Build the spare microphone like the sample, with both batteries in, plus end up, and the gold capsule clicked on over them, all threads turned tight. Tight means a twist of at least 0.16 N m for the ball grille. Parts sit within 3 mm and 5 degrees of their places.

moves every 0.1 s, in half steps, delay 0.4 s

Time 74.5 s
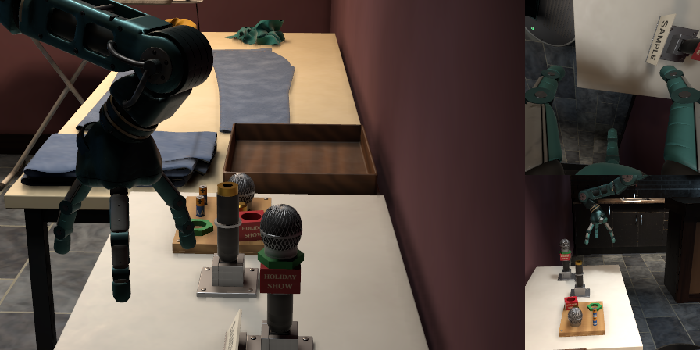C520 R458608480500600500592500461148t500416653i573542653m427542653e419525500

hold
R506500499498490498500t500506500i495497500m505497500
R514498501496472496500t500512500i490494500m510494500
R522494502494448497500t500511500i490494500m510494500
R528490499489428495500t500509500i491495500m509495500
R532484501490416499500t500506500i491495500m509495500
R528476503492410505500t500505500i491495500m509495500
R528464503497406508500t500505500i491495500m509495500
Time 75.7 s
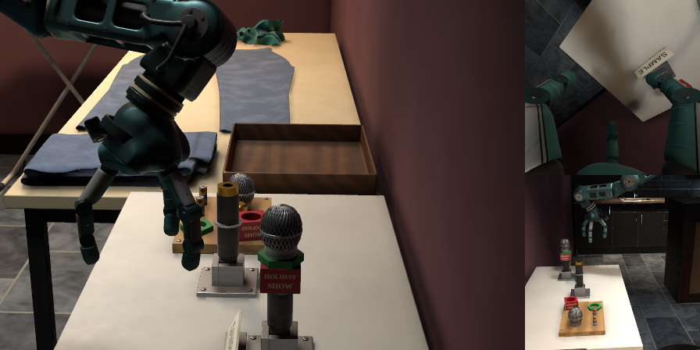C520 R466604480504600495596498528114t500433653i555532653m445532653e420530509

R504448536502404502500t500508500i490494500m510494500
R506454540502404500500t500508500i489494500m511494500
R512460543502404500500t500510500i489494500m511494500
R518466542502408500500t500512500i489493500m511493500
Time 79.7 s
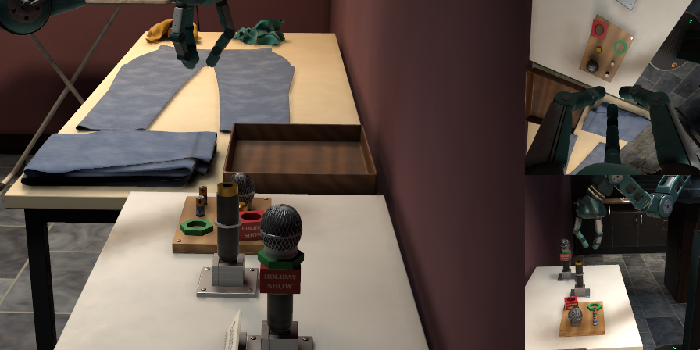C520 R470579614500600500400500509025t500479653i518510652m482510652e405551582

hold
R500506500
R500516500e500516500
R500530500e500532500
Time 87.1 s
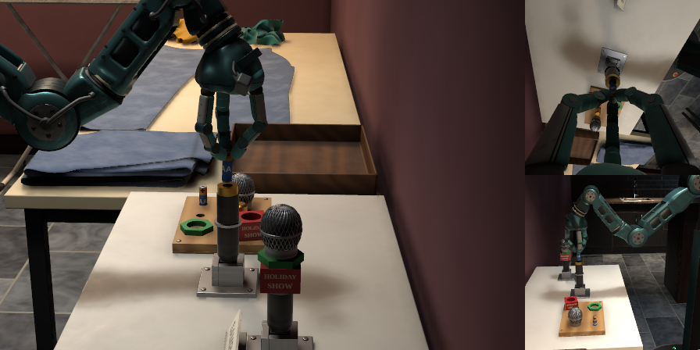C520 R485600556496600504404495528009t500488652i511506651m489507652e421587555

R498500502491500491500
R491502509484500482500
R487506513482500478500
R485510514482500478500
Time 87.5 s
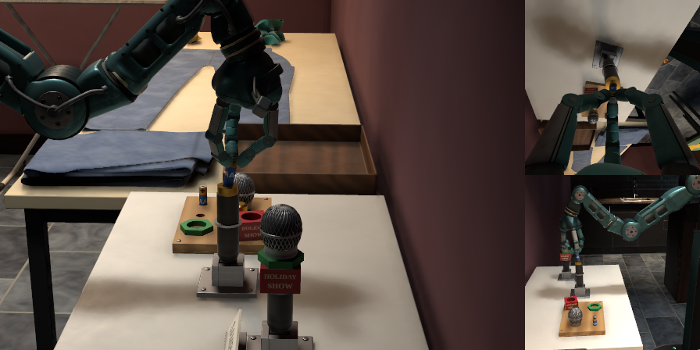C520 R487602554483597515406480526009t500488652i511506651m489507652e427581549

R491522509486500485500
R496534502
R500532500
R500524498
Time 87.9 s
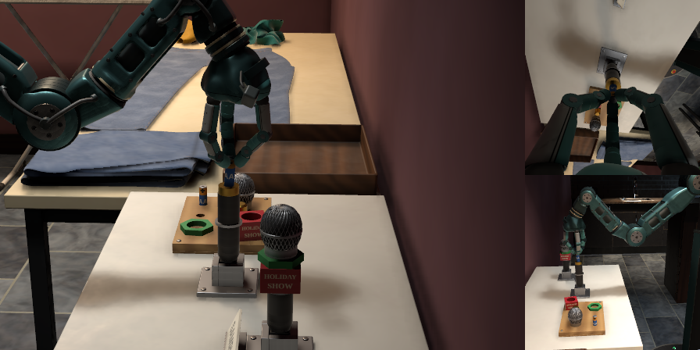C520 R486603555496600504404495528009t500488652i511506651m489507652e422586553

R500512500
hold
hold
R500500500
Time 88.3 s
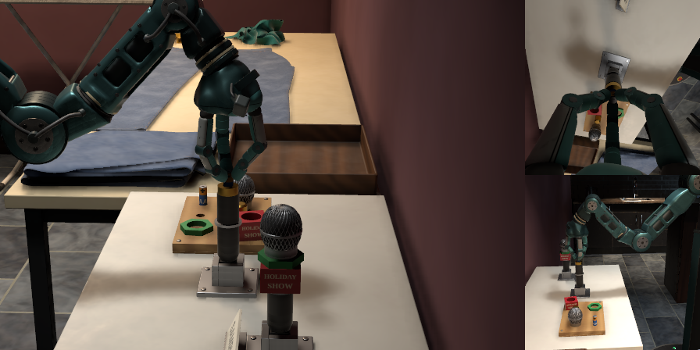C520 R485609556501600500404501528009t500488652i511506651m489507652e417592555

Rt500508496i489494494m511493494
Rt500503498i496498498m504498498
R500498500t500499500i501500500m499500500
R500496500t500499500
R498494504500502500500t500498500i501501500m499501500
R496490519500512500500t500498500i502501500m498501500
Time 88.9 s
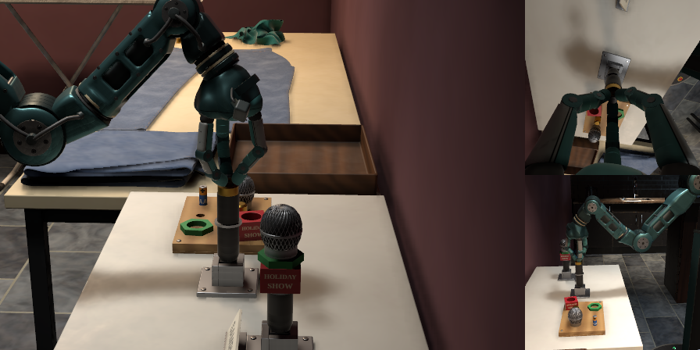C520 R485610556501600500404501528009t500488652i511507652m488507652e416593555

R492490541500524500500t500495500i504502500m496502500
R486504576500534502500t500495500i504502500
R481522607500538500500
R476534621500534500500m498501500
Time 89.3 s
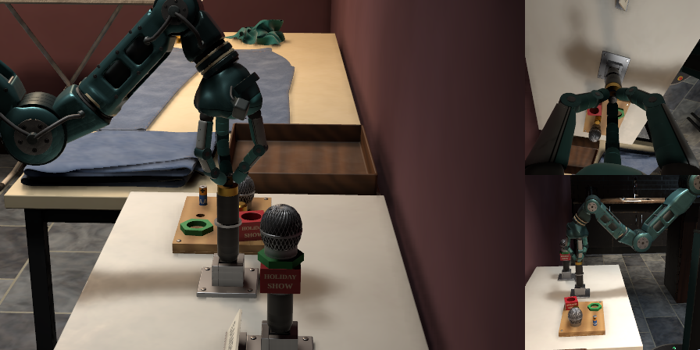C520 R485609556500600500404500528013t500486652i513508652m487508652e416593555

R474542623500528500500t500499500
R476542619500526500500
R476544619500526500500
R476544621500526500500
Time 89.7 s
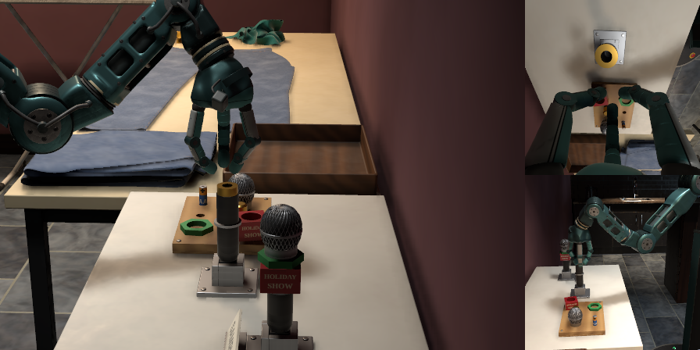C520 R482610571500600500413500549022t500481652i517510652m483510652e415591565

R476544621500526500500
R478546617502524500500
R479548611502522500500
R484544582502518500500i501500500
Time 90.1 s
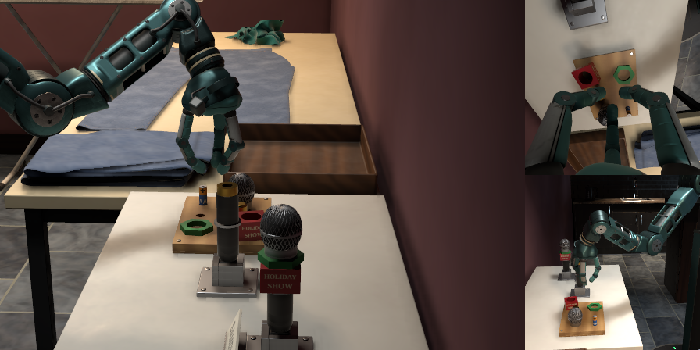C520 R476621600500600499426500568024t500480652i517510652m482510652e411590579

R489538549502512500500
R496524521
hold
R500502498
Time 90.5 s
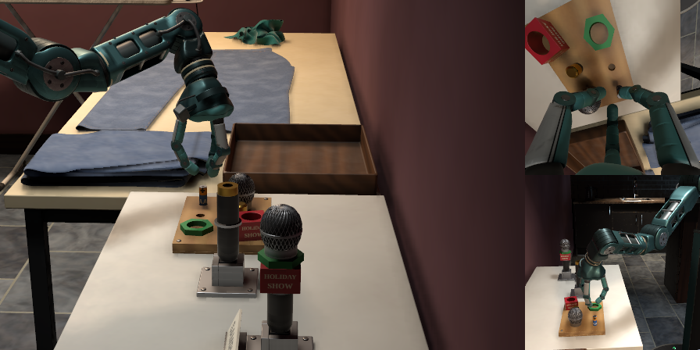C520 R472630625500600499439501579024t500480652i517510652m482510652e411580594

hold
R500500500
hold
hold
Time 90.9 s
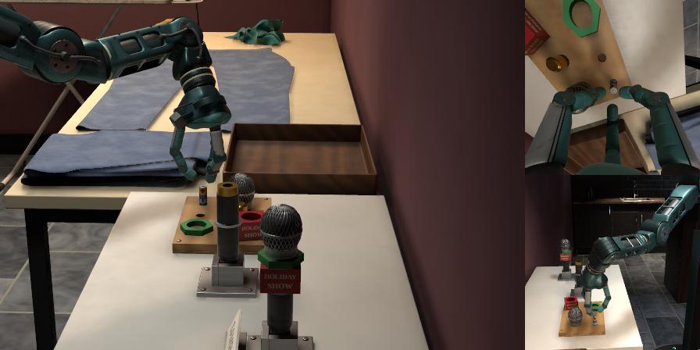C520 R471634629500600500442500581025t500480652i518510652m482510652e412574598

R500512498
R498524500
R498530500
R500528502
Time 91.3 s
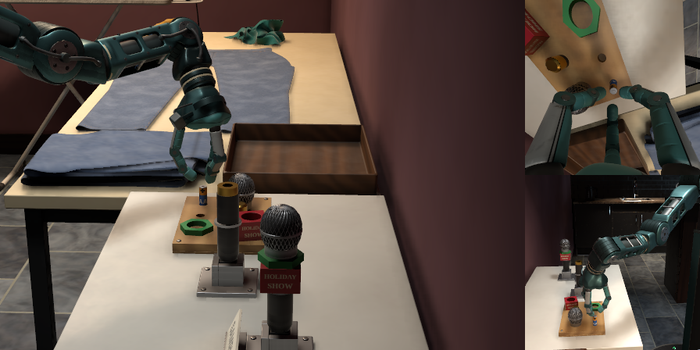C520 R471634629500600500442500581025t500480652i518510652m482510652e412574598

R500518500
hold
hold
hold
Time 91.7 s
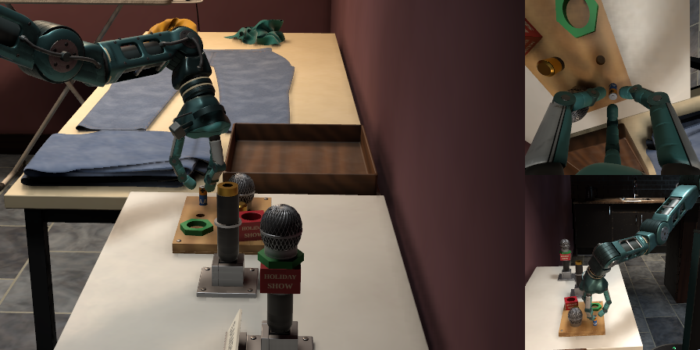C520 R470639629500600500442500581025t500480652i518510652m482510652e412573599

Rt500504500i496498500m504498500
hold
hold
Rt500504500i496498500m504498500
Ri496498500m504498500
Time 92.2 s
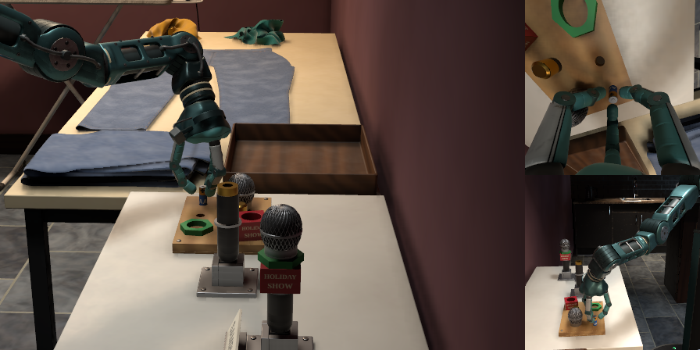C520 R470641629500600500442500581025t500480652i518510652m482510652e412573599

Rt500504500i496498500m504498500
Rt500502500i499500500m500500501
Rt500503498i494497497m506497497
Rt500508496i488493493m512493493
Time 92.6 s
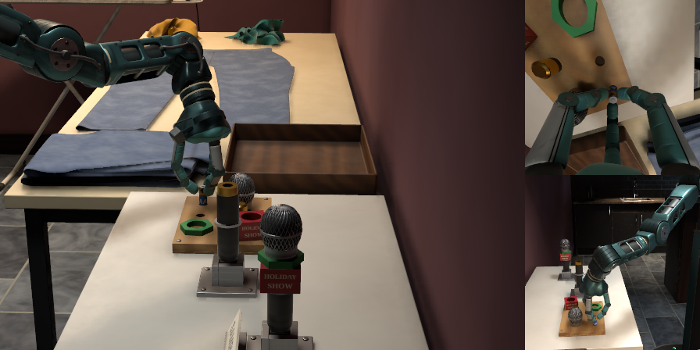C520 R470641629500600500442500581017t500484652i514508652m486508652e412573599

Rt500512494i484491490m517490489
R502490498t500511494m516491490
R501470494
R507454471
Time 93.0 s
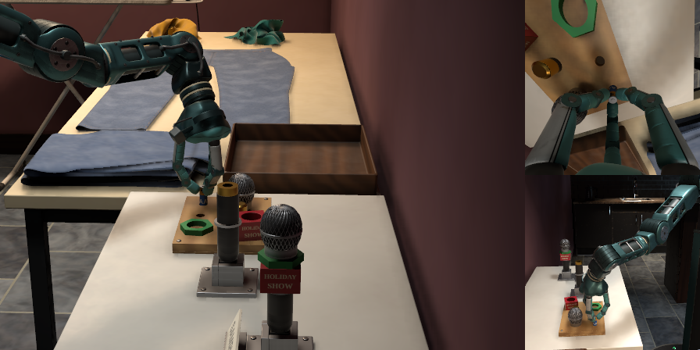C520 R470641629500600500442500581011t500487652i512507652m488507653e412573599

R514446436500498500500
R517444410
R518442398500496500500
R520440397
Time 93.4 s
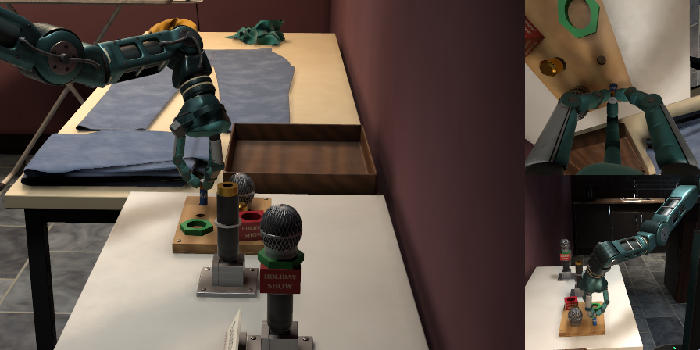C520 R471637628500600500442500581009t500488651i511506652m489506652e412574598

R522438397498496500500
R522438397
R521438395498496500500
R519440395
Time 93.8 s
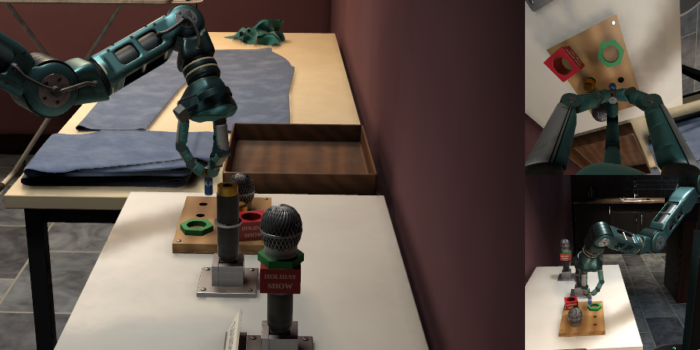C520 R474626611500600501440500580009t500488651i511506652m489506652e411584587

R521440395500496500500
R521444395500496500500
R519450395498494500500
R519466408498494500500
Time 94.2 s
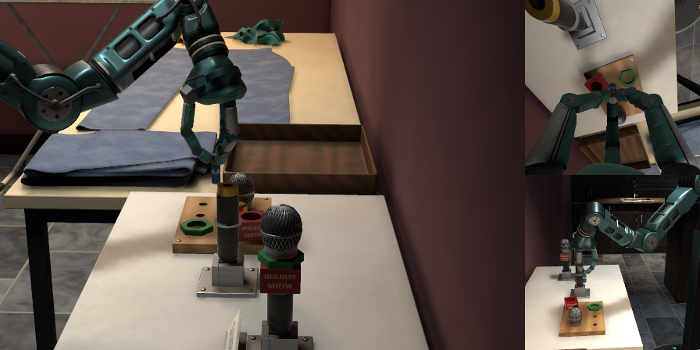C520 R479611586500600500438500578009t500488651i511506652m489506652e415587577

R515490430500496500500
R508504459500496500500
R502506484
hold
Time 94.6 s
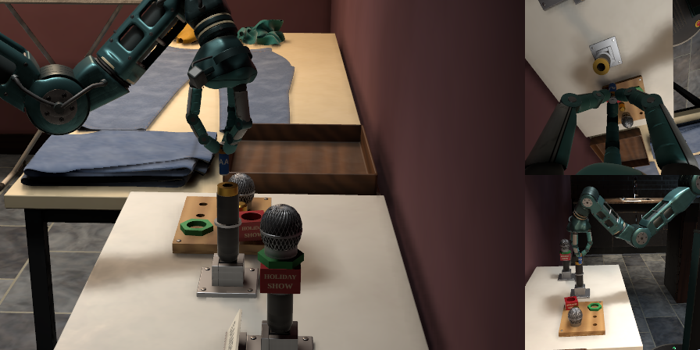C520 R483600564500600500435500576009t500488651i511506652m489506652e422585566

hold
hold
hold
R498502504488500499500
